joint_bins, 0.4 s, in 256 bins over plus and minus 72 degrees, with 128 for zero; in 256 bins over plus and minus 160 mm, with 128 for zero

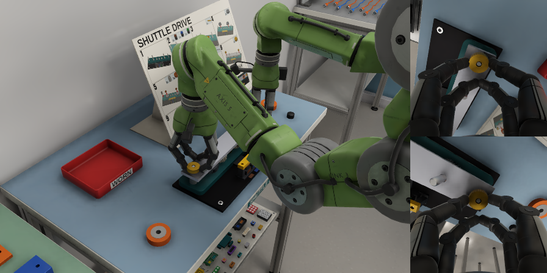R joints 0 -36 97 35 40 -118 100, 456 -195 952, 0 0 -100, 50 -86 0, 24, tips 18 -20 146, 18 20 146, -18 6 145, -18 -5 146. L joints -17 -6 45 73 59 -147 -82, 478 77 952, 0 0 -100, 93 37 0, 24, tips 18 20 147, 18 -20 146, -18 -5 146, -18 6 146. Torso joints 810. Base. Camera 75 637 1530, 45 -67 -59, -82 -57 2

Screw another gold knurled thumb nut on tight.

124 128 127 129 128 127 207 19 128 128 128 128 128 128 128 128 128 128 128 128 127 128 119 140 135 119 60 20 128 128 128 128 128 128 128 128 128 128 128 128 128 128 128 128
